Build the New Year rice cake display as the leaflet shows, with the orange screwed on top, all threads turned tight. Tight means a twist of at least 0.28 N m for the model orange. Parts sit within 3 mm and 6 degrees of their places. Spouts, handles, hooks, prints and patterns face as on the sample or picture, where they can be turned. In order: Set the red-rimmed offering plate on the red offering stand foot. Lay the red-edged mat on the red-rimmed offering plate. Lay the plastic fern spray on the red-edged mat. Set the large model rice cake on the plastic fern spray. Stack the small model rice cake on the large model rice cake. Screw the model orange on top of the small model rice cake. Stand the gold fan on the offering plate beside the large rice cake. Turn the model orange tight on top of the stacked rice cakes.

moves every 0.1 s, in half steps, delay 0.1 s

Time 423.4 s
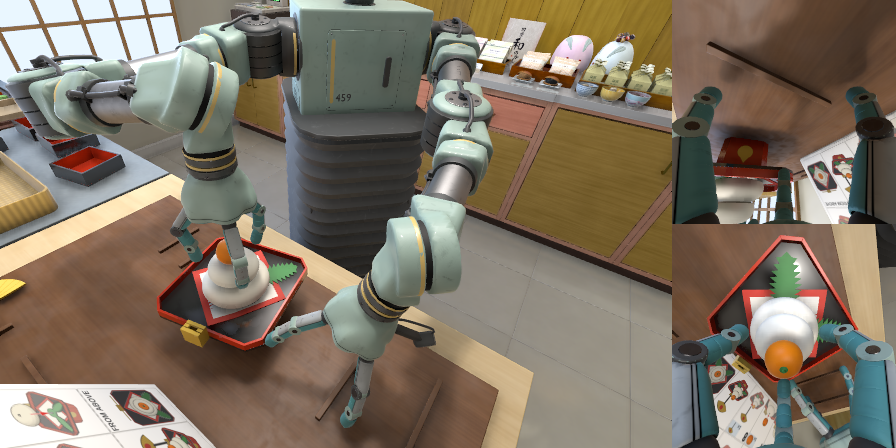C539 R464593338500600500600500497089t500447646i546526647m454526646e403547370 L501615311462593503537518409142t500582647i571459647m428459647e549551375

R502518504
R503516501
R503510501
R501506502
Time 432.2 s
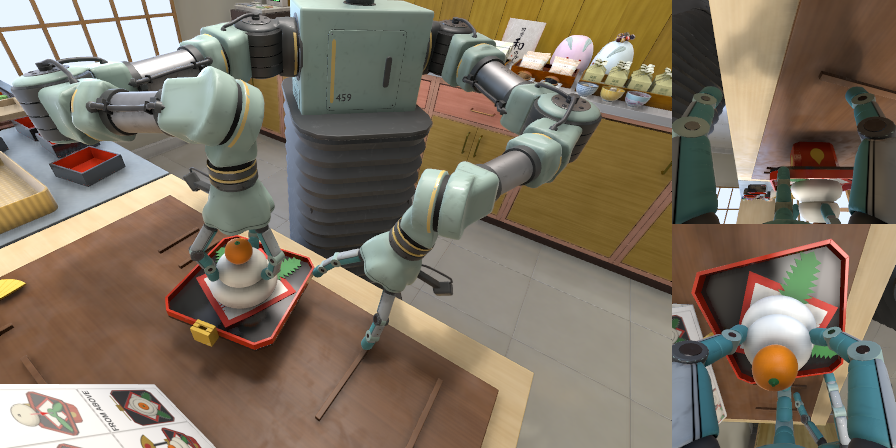C539 R469597339500600499588500547069t500448646i536518646m470518646e406547368 L515615339465593513514519403142t500582647i571459647m432460648e590551376

Rt500509499i496495499m502495499 L501498502
R501498502502500499500t500499500i501500500m499500500 L504498498m494498498
R499498503t500498500i502501500m498501500 L505496496
R499498503500498500500m498501500 L501496493m494499497
R496498502500498500500 L498496492m496499498
R495498503m499500500 L497496493
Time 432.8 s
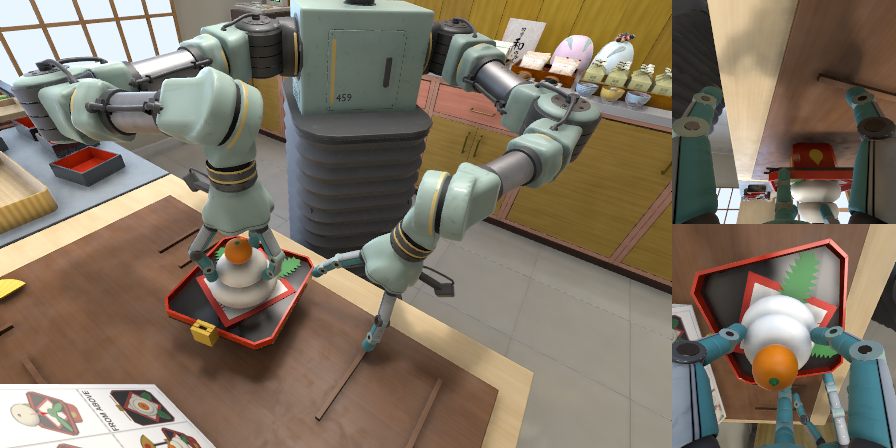C539 R469597339500600500588500547074t500445646i538520646m468520646e406547368 L515615339465593513514519403142t500582647i571459647m428458646e590551376

R495496503500498500500
R495496504500496500500 Lm498500499
R495496504t500503500 L499498503m499500499
R495496504500496500500t500505500
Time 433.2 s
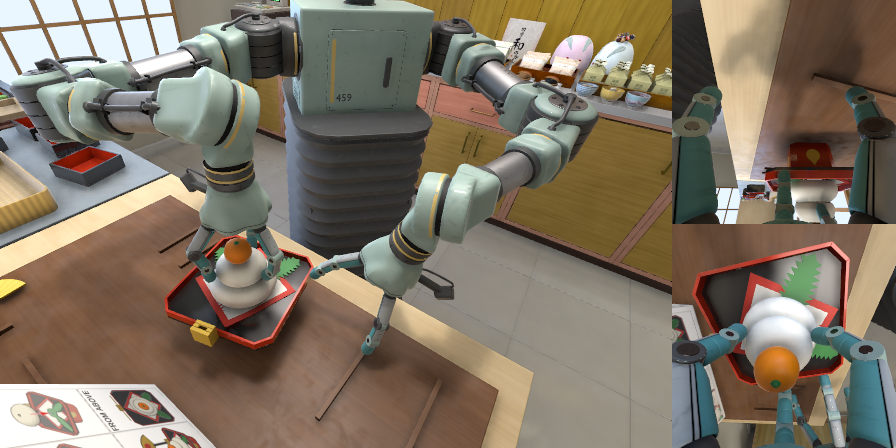C539 R469597339501600500587500549075t500446646i538520646m467521646e405547368 L514614337465593513514519403142t500582647i571459647m427458646e589551376

Rt500505500m501498500 Lm501500501
R496496502m502498500 Lm502500501
Rt500503500m503497500
Rt500503500 Lm502501501
